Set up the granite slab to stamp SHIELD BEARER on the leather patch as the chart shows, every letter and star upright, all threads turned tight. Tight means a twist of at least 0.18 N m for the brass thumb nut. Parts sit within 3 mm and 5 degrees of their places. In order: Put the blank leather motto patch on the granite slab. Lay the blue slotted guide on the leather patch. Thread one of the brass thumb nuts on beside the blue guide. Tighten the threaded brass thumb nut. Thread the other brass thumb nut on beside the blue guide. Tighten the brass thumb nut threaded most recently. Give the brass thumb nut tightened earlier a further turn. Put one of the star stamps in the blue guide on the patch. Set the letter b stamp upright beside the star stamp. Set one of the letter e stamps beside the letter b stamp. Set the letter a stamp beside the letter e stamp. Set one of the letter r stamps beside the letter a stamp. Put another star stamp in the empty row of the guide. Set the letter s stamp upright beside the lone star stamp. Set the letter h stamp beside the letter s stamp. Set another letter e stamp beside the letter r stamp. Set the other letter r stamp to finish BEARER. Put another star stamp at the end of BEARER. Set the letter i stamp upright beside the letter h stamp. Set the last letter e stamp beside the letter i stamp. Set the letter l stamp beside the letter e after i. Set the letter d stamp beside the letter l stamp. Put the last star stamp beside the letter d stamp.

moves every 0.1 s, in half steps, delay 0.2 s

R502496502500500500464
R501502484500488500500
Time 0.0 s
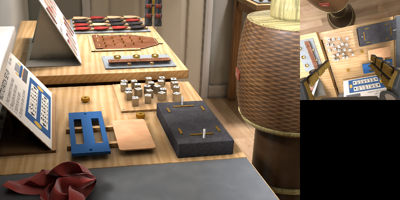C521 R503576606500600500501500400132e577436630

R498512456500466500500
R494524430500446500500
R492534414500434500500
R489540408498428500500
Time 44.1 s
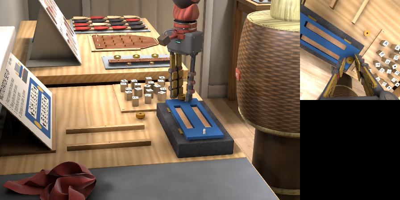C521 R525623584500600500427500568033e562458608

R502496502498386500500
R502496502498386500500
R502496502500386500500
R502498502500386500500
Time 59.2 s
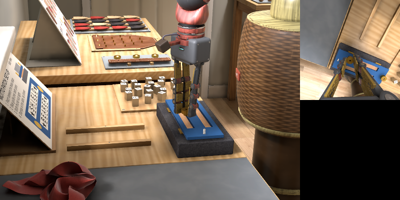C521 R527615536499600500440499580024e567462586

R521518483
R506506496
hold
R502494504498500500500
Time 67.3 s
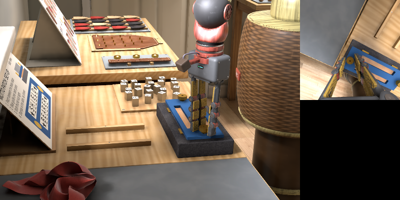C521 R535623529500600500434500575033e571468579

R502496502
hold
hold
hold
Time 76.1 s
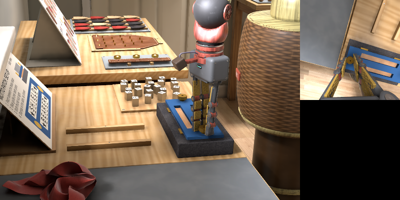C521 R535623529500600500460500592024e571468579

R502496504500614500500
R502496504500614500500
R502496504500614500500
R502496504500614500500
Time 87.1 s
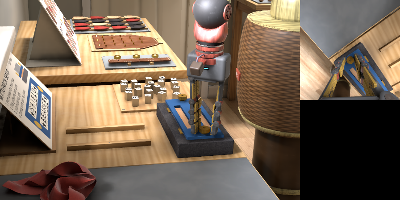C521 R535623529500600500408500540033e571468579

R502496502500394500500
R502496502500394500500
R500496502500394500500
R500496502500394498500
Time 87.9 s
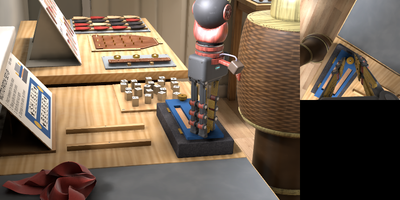C521 R535623529500600501436500423033e571468579

R502498502500394500500
R502498502500394500500
R502496502500394500500
R502496502500394500500
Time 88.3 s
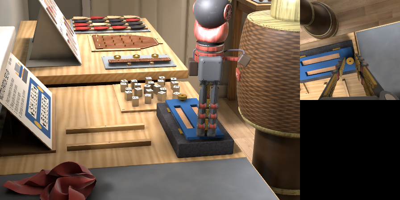C521 R535623529500600500519500402033e571468579

R500496502500392500500
R500496502500392500500
R502496502500394500500
R502496502500394500500
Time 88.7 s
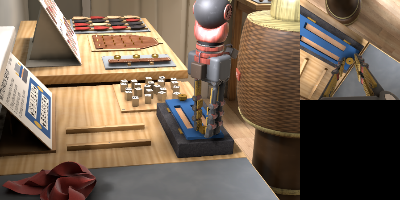C521 R535623529500600500583500444033e571468579

R502496502500394500500
R502496502500394500500
R502498502500394500500
R502496502500392500500
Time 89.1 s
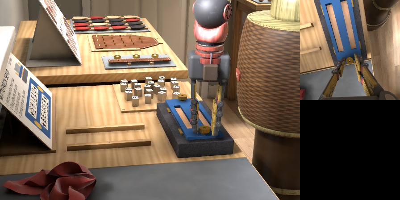C521 R535623529500600500600500509033e571468579

R502496502500392500500
R502496502500394500500
R502496502500394500500
R502496502500394500500
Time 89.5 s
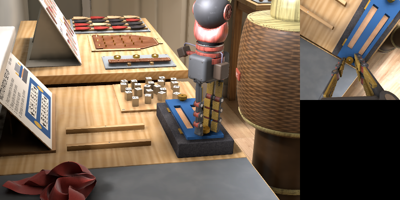C521 R535623529500600500564500577033e571468579

R502496502500394500500
R502498502500400500500
R500498502500436500500
R500498502
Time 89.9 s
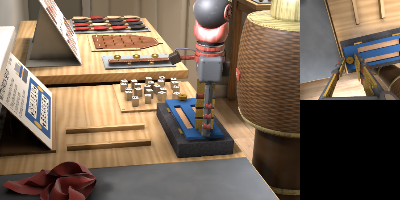C521 R535623529500600500491500600033e571468579

hold
R502498502
R502498502498500500467
hold
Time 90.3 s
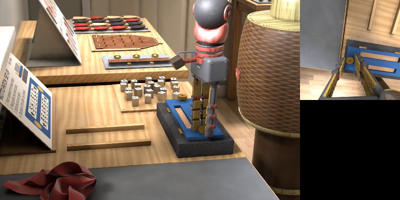C521 R535623529499600500463499593033e571469579

R502496502500500500500
R502496502
hold
hold
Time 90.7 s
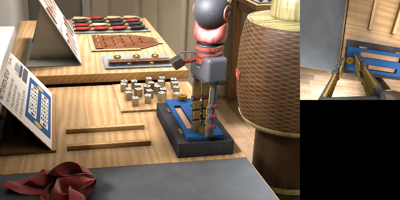C521 R535623529500600500463500593032e571469579

hold
hold
hold
hold
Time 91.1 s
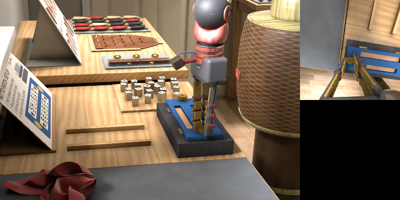C521 R535623529500600500463500593024e571469579

R500496502500524500500
R500496502500570500500
R500496502500602500500
R500496502500614500500
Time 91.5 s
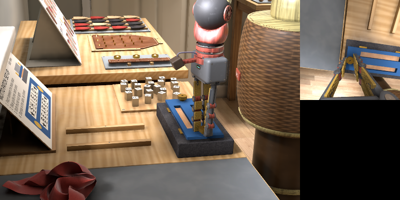C521 R535623529500600500469500595023e571469579

R502496502500614500500
R502496504500614502500
R502496504500616502500
R502496504500616500500
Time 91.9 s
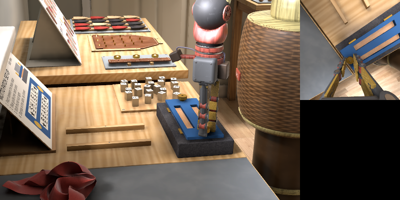C521 R535623529500600500545500589023e571469579

R502494504500614500500
R502494504500614500500
R504494504500614500500
R504494504500614500500
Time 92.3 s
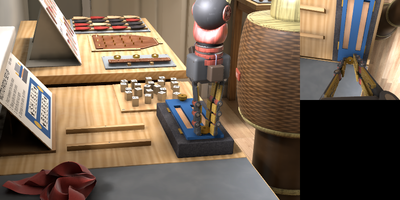C521 R535623528500600500597500526023e571469579

R504494504500614500500
R504494504500614500500
R504494504500614500500
R504494504502616500500
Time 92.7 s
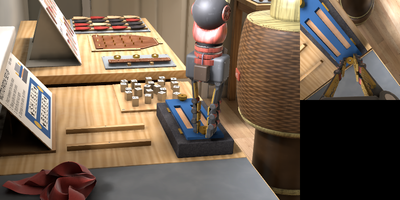C521 R534623529500600500578500437023e571469579

R506494502502616500500
R506494502500614500500
R504494502500614500500
R504494502500616500500
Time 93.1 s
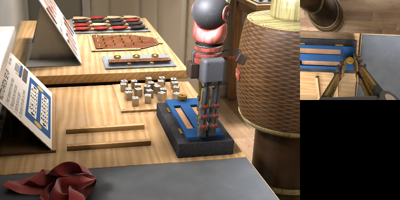C521 R535623529500600500515500401023e571469579

R504494502500592500500
R502494502500546500500
hold
hold
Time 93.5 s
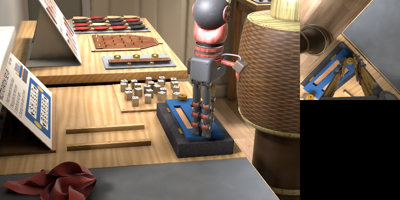C521 R535623529500600500442500418024e571469579

R502494502500544500500
R502494502500580502500
R502494502500564502500
hold
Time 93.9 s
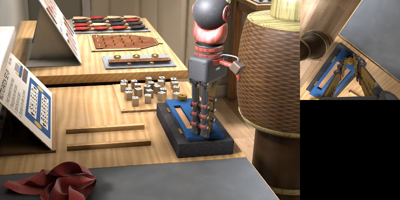C521 R535623529500600500429500429024e571469579

hold
hold
R502494502500544500500
R502494502500580500500
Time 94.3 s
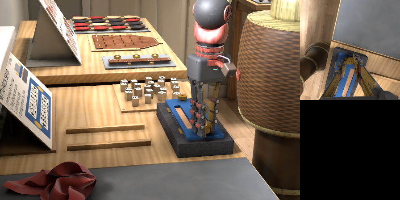C521 R535623529500600500413500451023e571469579

R502496504500564500500
hold
R502496504
hold
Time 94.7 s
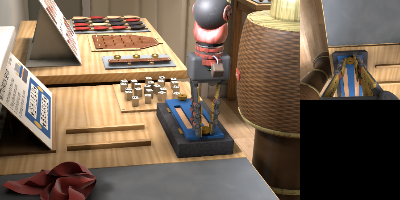C521 R535623529500600500401500486024e571469579

R502496504500502500514
hold
hold
hold
hold
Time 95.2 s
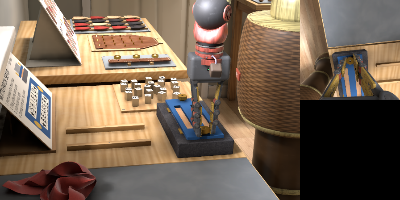C521 R535623529500600500401500489024e571469579

hold
R500492504500496500500
R501472510500480500500
R499456518500460500500
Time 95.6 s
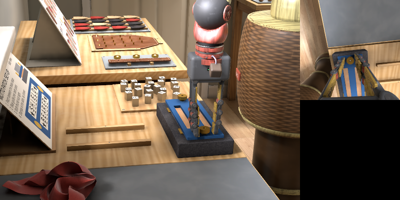C521 R535623529500600500401500489037e571469579

R498460532500432500500
R496480544500408500500
R494494548500398500500
R492498546502396500500
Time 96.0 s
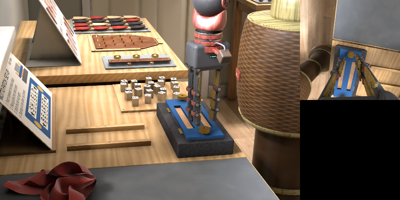C521 R534617534500600500412500453038e572464584

R492498546502396500500
R494498546500396500500
R494496548500396500500
R494494548500396500500
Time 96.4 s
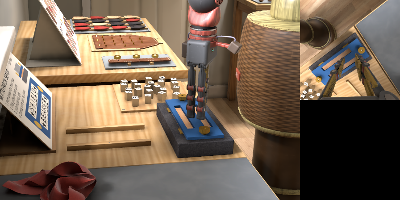C521 R532617543500600500469500405038e571461588

R494496548502396500500
R494496546502394500500
R496498548500394500500
R494496546500396500500
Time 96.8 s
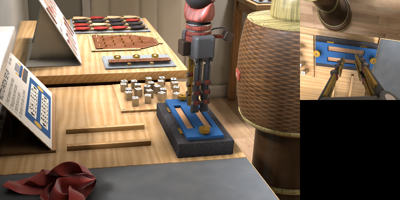C521 R530617553500600500544500410038e570459594

R494496548500396500500
R494496546500396500500
R494498548500396500500
R494498546500396502500
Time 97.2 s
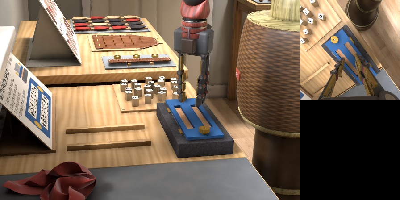C521 R529617563500600500594500466038e569457599

R494498548500396502500
R494496548502394500500
R492494546500394500500
R494496546500398500500
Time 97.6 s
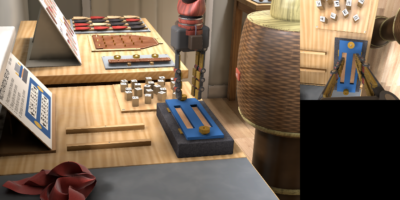C521 R527617573500600500591500540038e567456604

R496502544500404502500
R496504538500414502500
R497502524500446500500
R501498510
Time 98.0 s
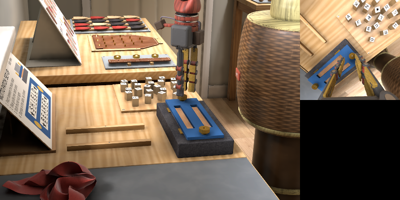C521 R525617583500600499534501594038e566455610

hold
hold
R502508502
R500518504
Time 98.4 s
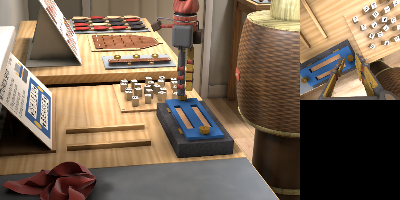C521 R525618584500600500526500597038e565455610

R500524504
R500520502
R502510502
R502500502500500502500
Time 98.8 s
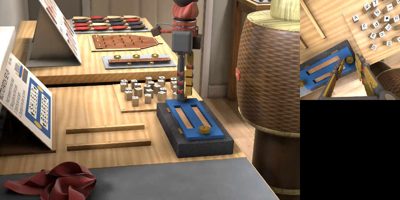C521 R525622584500600500526500596038e563458609

hold
R502496502500500500462
Re477492481
hold
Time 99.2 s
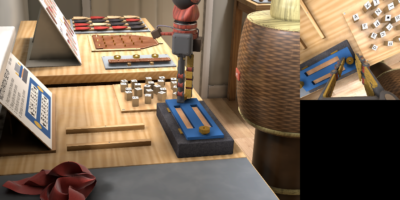C521 R525623584500600500526500596038e562459608

hold
hold
hold
hold
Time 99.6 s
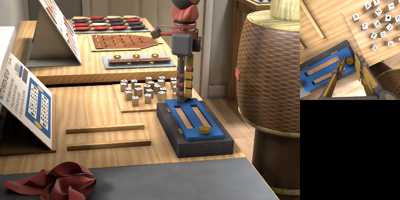C521 R525623584500600500526500596027e561459608

hold
hold
hold
R504496502500506500500
